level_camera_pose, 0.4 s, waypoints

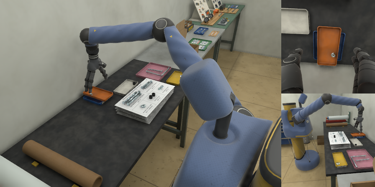R -302 762 1291, 0 100 0, -50 0 -87, 152, tips 0 -92 177, 15 91 178, -15 91 178. Base. Camera 881, -1 55 83, 100 2 0
R424691573500600500450500413152t500500500i500500500m500500500 B500500500

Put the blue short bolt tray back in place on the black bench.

R423715573499600500450500414152
